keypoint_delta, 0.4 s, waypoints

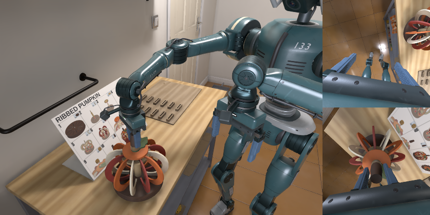R -102 506 567, 1 100 -1, -55 1 83, 41. L 190 393 424, 0 100 0, -58 0 81, 110. Base. Camera 719, 0 54 84, 100 1 0

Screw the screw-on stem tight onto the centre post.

R500500499510501508491501492 L500500500 B500500500
